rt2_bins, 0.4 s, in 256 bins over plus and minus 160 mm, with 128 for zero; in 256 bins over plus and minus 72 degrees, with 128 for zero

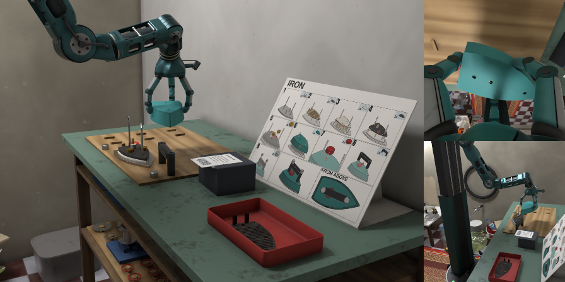R 497 199 165, 1 0 -100, -23 -97 0, 106, tips 0 -68 153, 41 24 152, -60 35 152. Base. Camera 238 -1181 440, 26 93 -26, 96 -27 1

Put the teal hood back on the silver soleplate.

0 67 140 142 127 128 152 97 128 128 128 128 129 128 128 129 128 128 128 128
